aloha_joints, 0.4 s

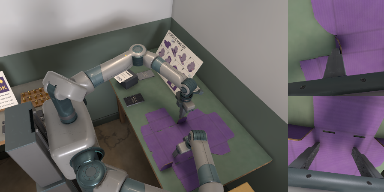R joints 89 46 -97 114 -87 69 -23, 548 -159 17, 0 28 -96, -100 1 0, 95. L joints 98 15 -101 85 98 -83 67, 644 24 66, -1 1 -100, -1 -100 -1, 0. Torso joints 602. Base. Camera 118 -611 1118, 27 62 -74, 91 -41 -1
[1.705, 0.266, -1.757, 1.478, 1.716, -1.442, 1.177, 0.00, 1.553, 0.811, -1.687, 1.989, -1.527, 1.196, -0.406, 0.74, 0.602, 0.000, 0.000, 0.000]

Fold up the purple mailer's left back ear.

[1.653, 0.171, -1.783, 1.407, 1.686, -1.393, 1.202, 0.00, 1.536, 0.809, -1.697, 1.986, -1.547, 1.182, -0.409, 0.74, 0.603, 0.000, 0.000, 0.001]
